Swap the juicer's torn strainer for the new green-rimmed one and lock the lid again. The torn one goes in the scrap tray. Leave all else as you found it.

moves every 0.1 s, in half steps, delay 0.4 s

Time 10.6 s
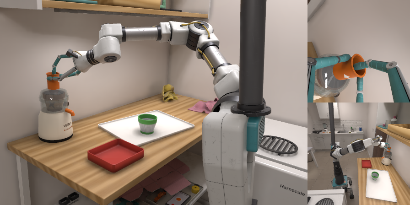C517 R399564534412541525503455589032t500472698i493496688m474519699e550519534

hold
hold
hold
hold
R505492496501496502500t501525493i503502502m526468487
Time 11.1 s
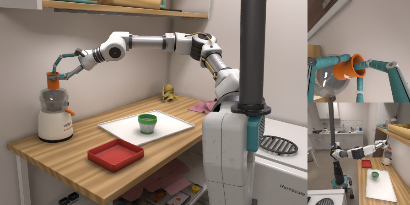C517 R399564534409541507486455588032t500472698i493496688m474519699e554529540

R506492498501490502500t501520495i509505504m520471490
R504492499501482502500t501516496i512507505m516473492
R504492502500474500500t501514497i511506505m514477494
R504492502500468500500t501512497i509505503m512480494
R505492503500466500500t501511497i506503502m512482495
R504492502501470502500t501510498i505503502m511483496
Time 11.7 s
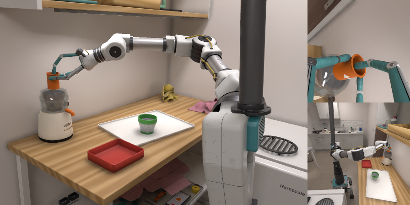C517 R399563534409541504483455587028t500471699i499500691m473518699e555533542

R506488501501476502500m510484496
R506470498t501510498i503502501m510485496
R505450496498492501500m510486496
R501428494t501510498m510487497
R502414496500500500500t501509498e490464490
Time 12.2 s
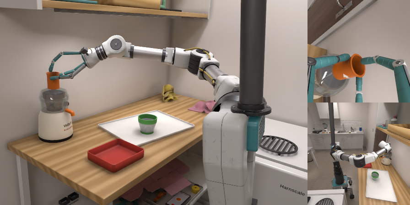C517 R399563534410541484465454581038t500470699i511507696m472517699e553547545

R515420503500504500500i501500500m511488497
R534436511500508500500
R560458527500514500500
R582474539500518500500
R601488550500524500500
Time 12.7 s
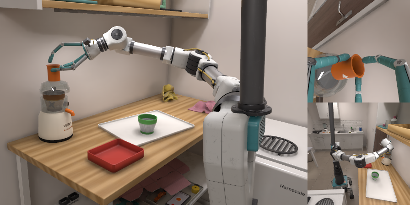C517 R400551534411541480461454580040t500470699i514508696m470516699e552542544

R612498554500526500500
R616508556500526500500
R616518556500526500500e615522503
R613528555502526499500e610532499
R612536554500526497500i500501500m512489496e604542496
